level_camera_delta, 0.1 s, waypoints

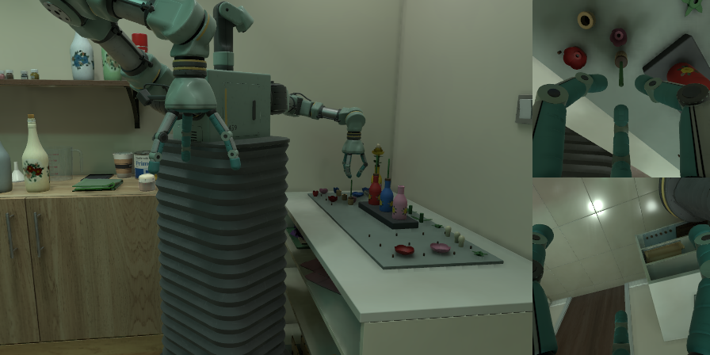R -136 109 738, 0 100 0, 65 0 76, 142, tips 0 -82 147, 71 41 147, -71 41 147. L 371 306 1711, 0 100 0, 100 0 -6, 35, tips 0 25 146, 22 -13 146, -22 -13 146. Base. Camera 451, 0 19 98, 100 -1 0

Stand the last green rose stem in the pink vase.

R501500500500500500500 L500529498500500500501t500500500i500500500m499500500 B500500500
